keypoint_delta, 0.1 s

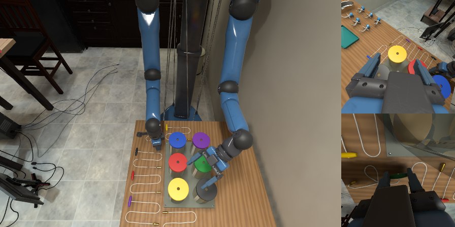R -65 912 408, 6 100 1, 17 0 -99, 49. L 115 673 174, -68 62 -39, -49 0 87, 94. Camera 1748, 1 82 57, 100 -1 0

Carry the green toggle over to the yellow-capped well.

R477462513550495489527495507 L500500500
